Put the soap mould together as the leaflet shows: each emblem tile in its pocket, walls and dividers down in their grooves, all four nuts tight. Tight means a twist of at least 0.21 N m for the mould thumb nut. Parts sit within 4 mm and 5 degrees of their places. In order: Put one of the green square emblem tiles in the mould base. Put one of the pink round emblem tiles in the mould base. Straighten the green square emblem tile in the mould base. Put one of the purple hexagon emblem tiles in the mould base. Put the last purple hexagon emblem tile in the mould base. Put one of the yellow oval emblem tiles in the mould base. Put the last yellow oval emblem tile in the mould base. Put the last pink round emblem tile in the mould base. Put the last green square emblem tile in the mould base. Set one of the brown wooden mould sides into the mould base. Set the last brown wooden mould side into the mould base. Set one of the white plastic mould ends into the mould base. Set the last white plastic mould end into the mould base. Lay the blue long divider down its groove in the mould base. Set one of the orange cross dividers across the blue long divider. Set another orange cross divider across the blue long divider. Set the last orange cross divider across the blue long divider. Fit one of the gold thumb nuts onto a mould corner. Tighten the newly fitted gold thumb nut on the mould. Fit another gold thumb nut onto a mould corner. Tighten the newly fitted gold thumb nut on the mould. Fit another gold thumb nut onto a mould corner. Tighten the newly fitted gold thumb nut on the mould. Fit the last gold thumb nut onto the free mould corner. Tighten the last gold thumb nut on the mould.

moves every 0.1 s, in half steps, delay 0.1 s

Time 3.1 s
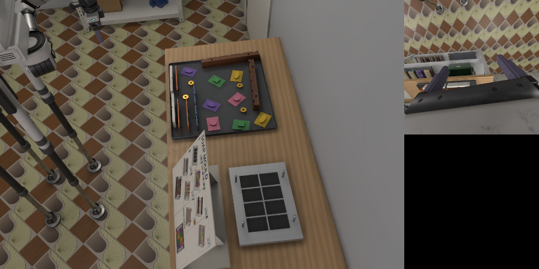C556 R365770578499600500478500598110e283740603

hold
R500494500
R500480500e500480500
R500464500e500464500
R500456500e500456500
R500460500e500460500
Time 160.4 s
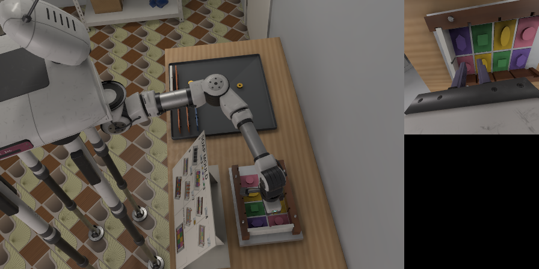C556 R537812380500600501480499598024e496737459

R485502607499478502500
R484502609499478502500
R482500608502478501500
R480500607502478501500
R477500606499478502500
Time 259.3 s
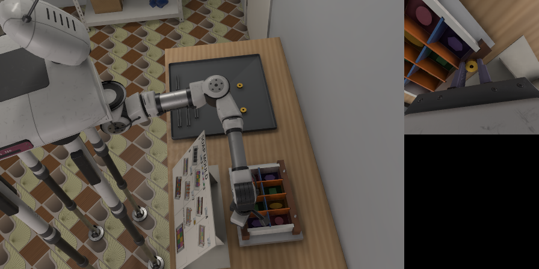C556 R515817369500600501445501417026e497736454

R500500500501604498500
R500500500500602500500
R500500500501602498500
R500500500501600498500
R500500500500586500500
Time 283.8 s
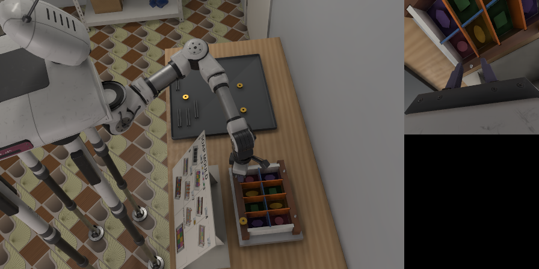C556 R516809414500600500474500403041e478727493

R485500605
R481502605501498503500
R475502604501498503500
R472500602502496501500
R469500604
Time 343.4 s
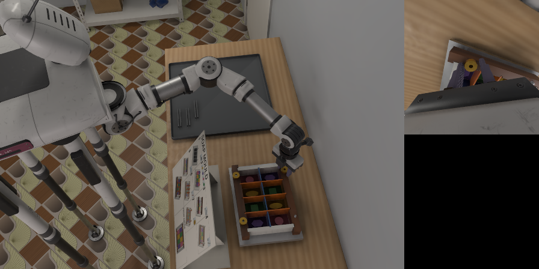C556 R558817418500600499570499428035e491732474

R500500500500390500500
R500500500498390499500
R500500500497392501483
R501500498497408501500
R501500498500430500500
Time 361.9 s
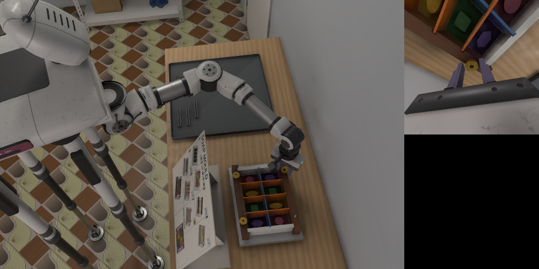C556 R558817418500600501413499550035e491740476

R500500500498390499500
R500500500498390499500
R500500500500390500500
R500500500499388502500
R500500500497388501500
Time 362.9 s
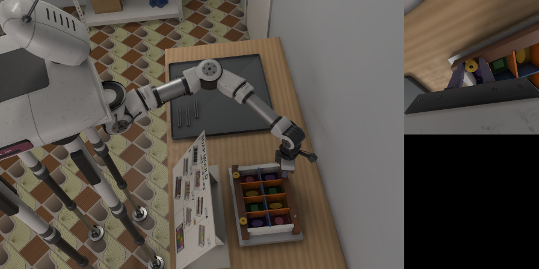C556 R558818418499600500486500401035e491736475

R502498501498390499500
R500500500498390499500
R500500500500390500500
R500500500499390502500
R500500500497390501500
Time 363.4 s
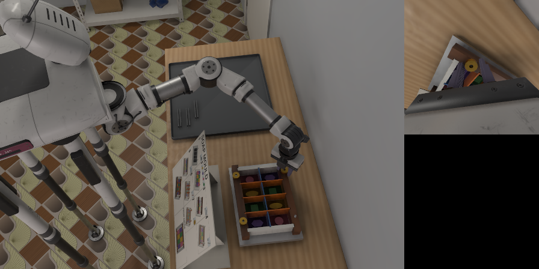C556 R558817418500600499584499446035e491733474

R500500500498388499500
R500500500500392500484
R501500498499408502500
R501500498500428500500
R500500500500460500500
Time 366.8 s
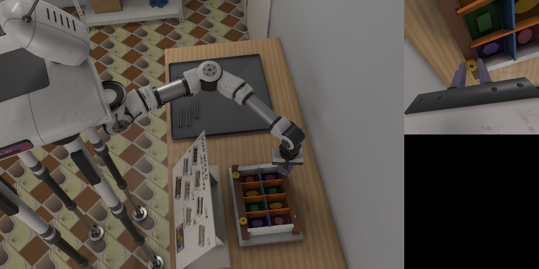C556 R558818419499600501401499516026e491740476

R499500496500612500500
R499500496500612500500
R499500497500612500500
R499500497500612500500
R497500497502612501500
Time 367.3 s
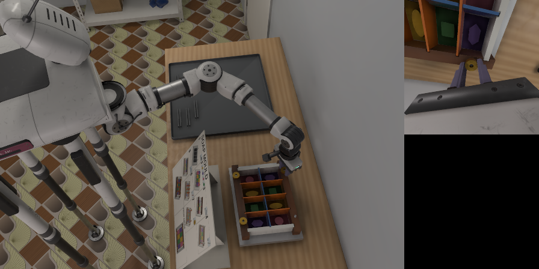C556 R558818419501600501463500593026e490741476

R496500499503608499500
R498500499503592499500
R498500499502568501515
R498500499502516501509
R497500501502464501500
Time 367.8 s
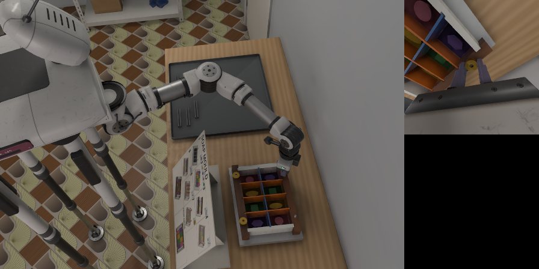C556 R558818418501600499547500588026e490742477

R497500501500426500500
R500500500500406500500
R500500500500398500500
R500500500498396499500
R500500500498396499500
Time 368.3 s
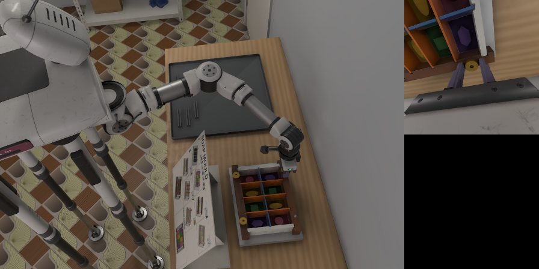C556 R558818418501600501484499599035e490741476

R500500500497398501500
R501500498499398502500
R500500500500400500483
R500500500500414500500
R500500500498432499500
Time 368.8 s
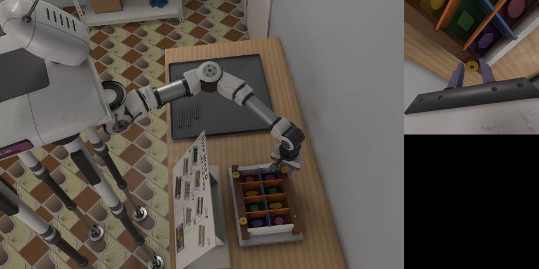C556 R558818418500600501410499544035e491740475

R500500500498462499500
hold
R500500500500498500500
R500500500500500500492
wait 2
R500500500500516500500
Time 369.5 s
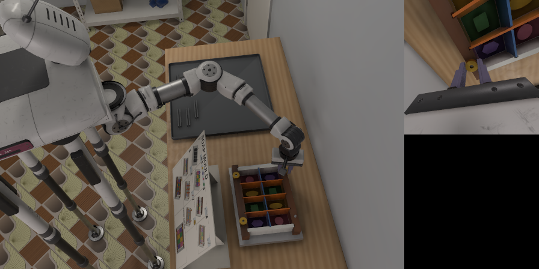C556 R558818418500600501401500514026e491740476

R500500500500534500500
R500500500500550500500
R500500500502562501500
R500500500503566499500
R500500500500482500500
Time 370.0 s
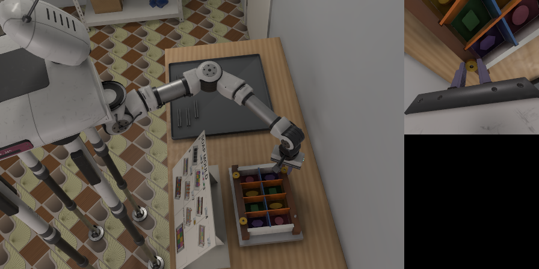C556 R558818419500600501411499546025e491740476

hold
hold
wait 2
R500500500500498500515
R500500500500500500510
hold
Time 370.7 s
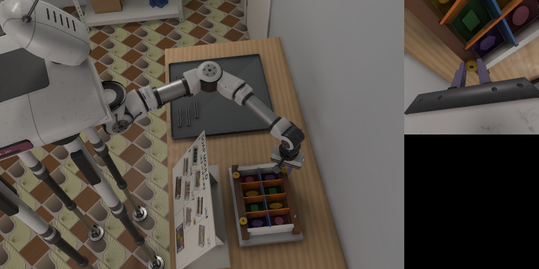C556 R558818418500600501408499540025e491740476

hold
hold
hold
R500498500
R500490500
R499478502498498499505
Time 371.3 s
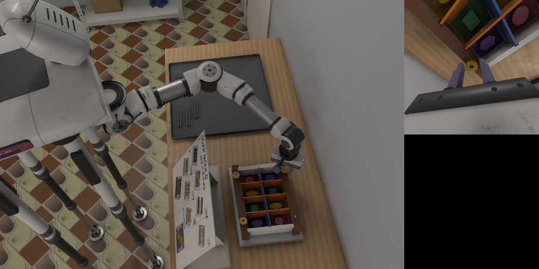C556 R558817419500600501408499540035e491740476

R498464506
R495458515500494500500
R491468533502486501500
R486484554500480500500
R479496575500472500500
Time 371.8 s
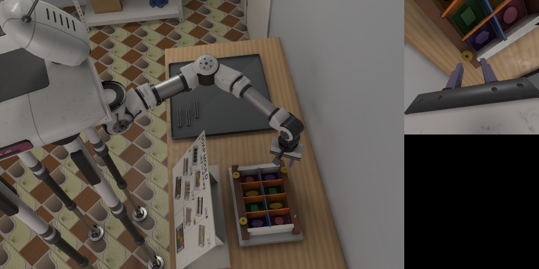C556 R556809424500600501405500533040e489736479

R473500590500466500500
R471500598499464502500
R472500600499462502500
R472500600500462500500
R472500600500462500500
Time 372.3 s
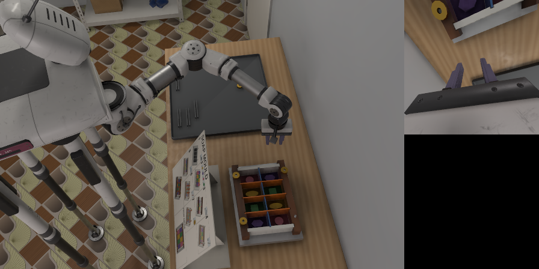C556 R549809448500600500400500501040e477733496

R472500600500462500500
R470500600500462500500
R470500600500462500500
R472500600500462500500
R472500600500462500500
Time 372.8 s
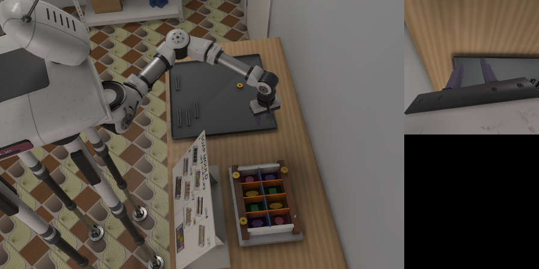C556 R542809475500600500406500466040e462731510

R472500600500462500500
R472500600500464500500
R470500600500464500500
R470500600500462500500
R472500600500462500500
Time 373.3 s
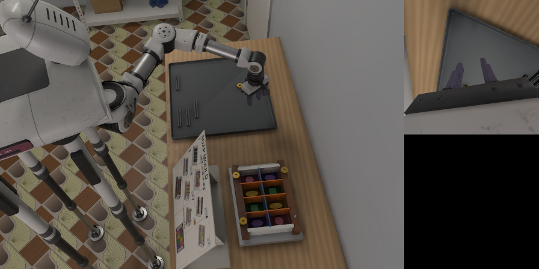C556 R534809502500600500424500435040e448730518

R472500600500462500500
R470506600500462500500
R471520598500464500500
R473536592500466500500
R477554579500470500500
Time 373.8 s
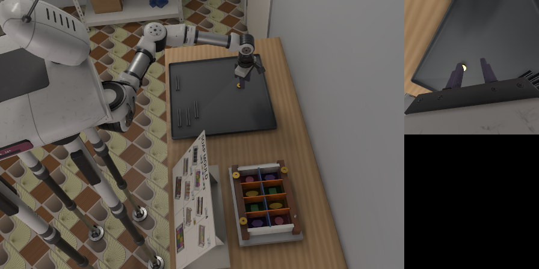C556 R527812529500600499451500413040e439732522

R481562568503474499500
R485564550503480499500
R491554533500488500500
R497536516500494500500
R500518506
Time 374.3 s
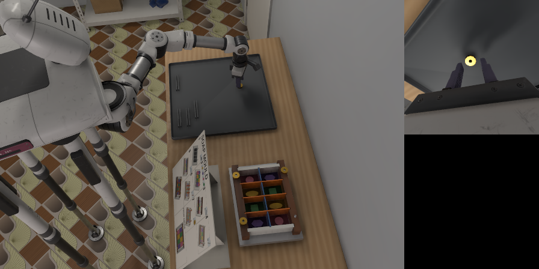C556 R523827543500600499468499405040e438741524

hold
R499500502
hold
hold
R500500500
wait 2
R500504500500496500500
R499508497499494502500
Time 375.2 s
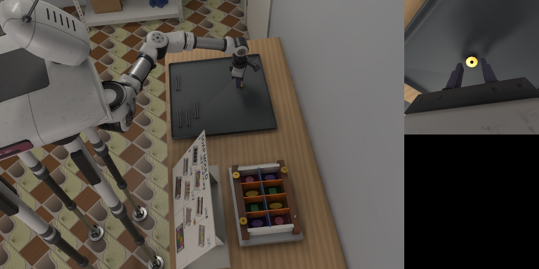C556 R523828543501600500468500405040e438743523

R499518497
R500524500
R499520502
R500512500
hold
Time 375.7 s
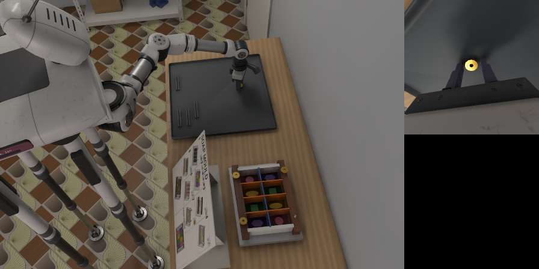C556 R522833543500600500471500404040e439745523

hold
R500500500500500500479
hold
hold
hold
hold
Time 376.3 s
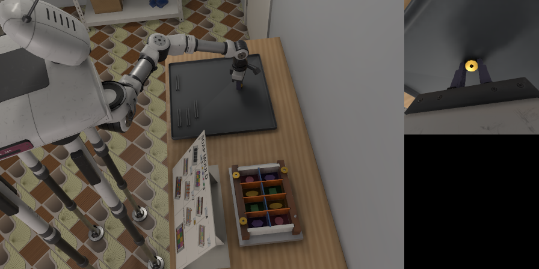C556 R522833543500600500471500404026e439745523

hold
R502498501500500500493
hold
R500500500
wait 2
R500494500
R501484498
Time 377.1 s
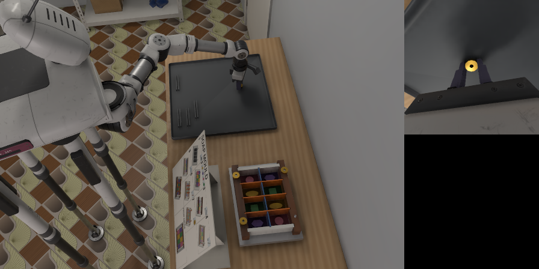C556 R523833543500600500471500404026e439745523

R501462496500498500500
R501440490500496500500
R505424474500492500500
R511418455500486500500
R517426432500478500500
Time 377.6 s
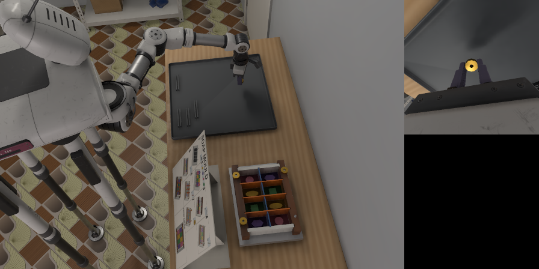C556 R523821541500600500474500403026e437738523

R521442414500472500500
R523466402499468502500
R524484398497466501500
R525496395498466499500
R525500395500466500500
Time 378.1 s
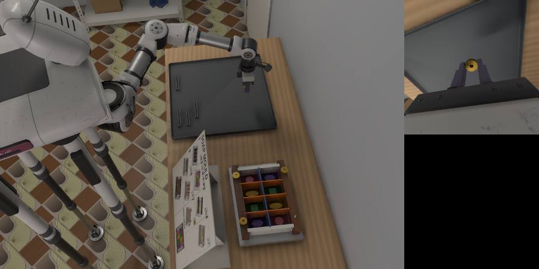C556 R529808515499600500503500400026e441728521

R525500395500466500500
R525500396498466499500
R523500396498466499500
R523500394500466500500
R525500395500466500500
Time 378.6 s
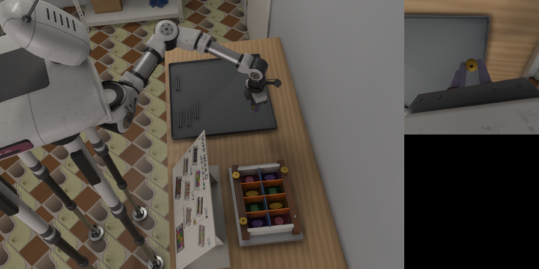C556 R535808487499600500534500406026e452724515

R525500395498466499500
R525500395498466499500
R525498396500466500500
R525498396500466500500
R523500394500466500500
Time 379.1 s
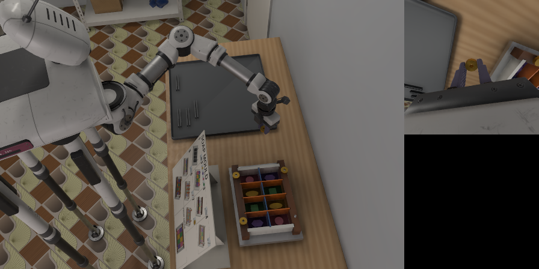C556 R542808459499600500562501421026e467722504

R523500396500466500500
R525500396500466500500
R525500396498466499500
R523500394498466499500
R523498394500466500500
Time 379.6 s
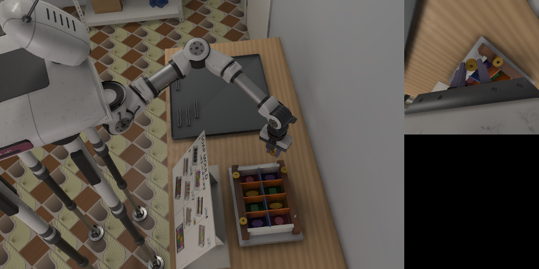C556 R548808431499600500584501445026e481723488

R523498394500466500500
R525500396501466498500
R525500396501466498500
R523500396500466500500
R523498396498466499500
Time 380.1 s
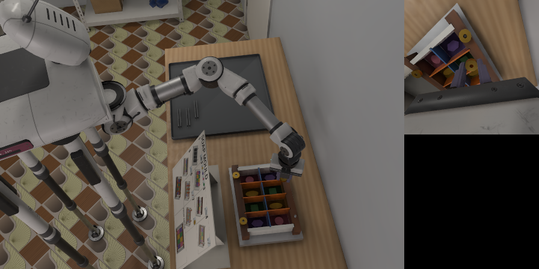C556 R554808405499600501596501471026e493725466

R523498400498468499500
R521500406500470500500
R517502419500474500500
R516502436501478498500
R511512455501484498500
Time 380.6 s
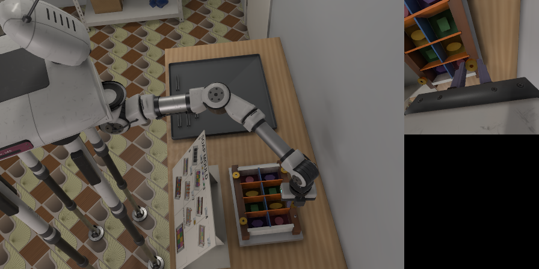C556 R560808378498600500600502502026e498730441

R506524470500490500500
R505524485
R502518494
R501508498
hold
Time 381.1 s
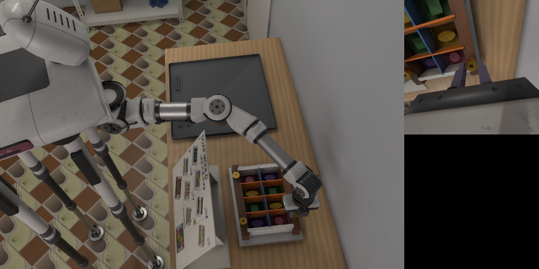C556 R562813372498600501600502508026e498735433

R500500500
hold
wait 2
R501502503501498498500
R503506503
R503508503
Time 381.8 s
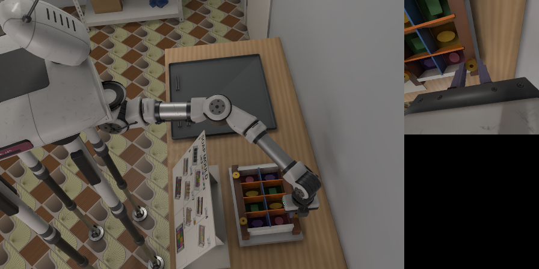C556 R562814372499600501600501509026e498735433

R501510503
R500510500
R500508500
R500508500
R499508502
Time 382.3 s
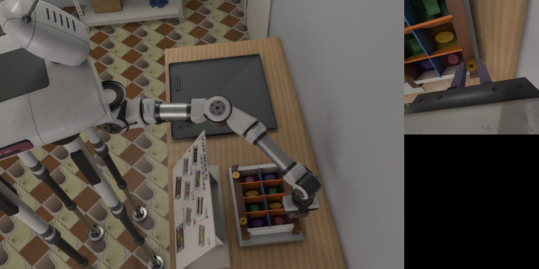C556 R562816372499600501600501509026e499736433

hold
hold
R500502500501528498500
R500502500501558498500
R502502501501584498500
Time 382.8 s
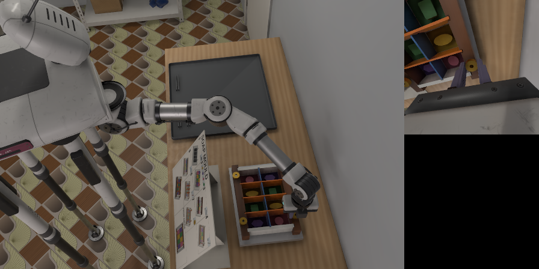C556 R562817372499600501600501495025e499736433

R502502501501602498500
R502502501501610498500
R502502501501612498500
R502502501501612498500
R502502501501610498500
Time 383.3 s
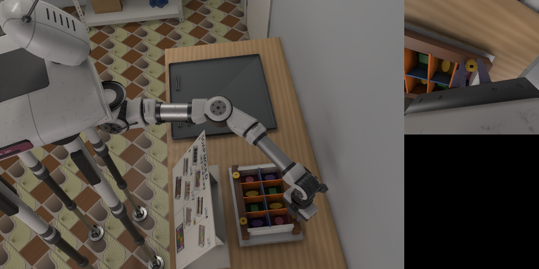C556 R562817372500600500554501416025e499739434

R502502501501610498500
R502502501501612498500
R502502501501612496500
R502502501501610496500
R502502501501610498500
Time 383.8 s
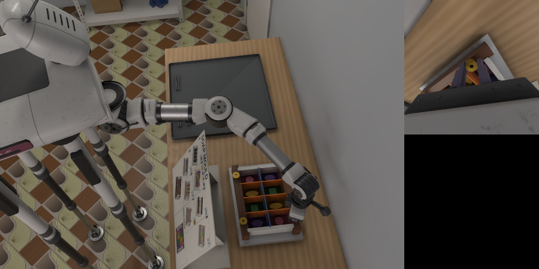C556 R562817372501600500455500411025e499740435

R502502501501612498500
R502502501501612498500
R502502501503610499500
R502502501501610498500
R502502501501610498500
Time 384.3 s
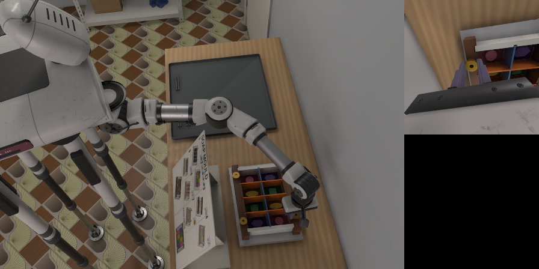C556 R562817372500600499400500492025e499742436

R500502500501610498500
R500502500501612498500
R500502500501612496500
R500502500501610498500
R500502500501610498500
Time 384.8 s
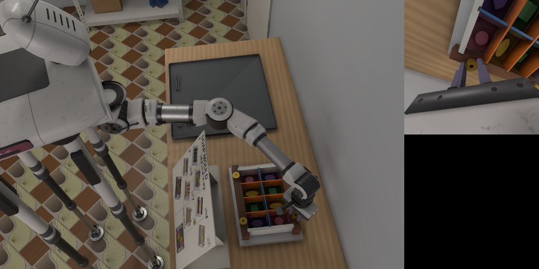C556 R562817372500600499442500582025e499744436

R500502500501610498500
R499502502500612500500
R499502502501608498500
R499502502501592498500
R500502500502568501515
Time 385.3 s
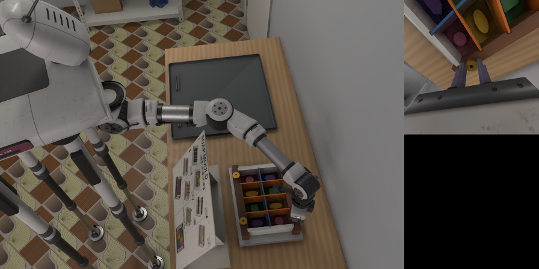C556 R562817372499600499538501593025e499745436

R500502500502514501510
R499502502500458500500
R499502502500418500500
R500502500500398500500
R501500498500392500500
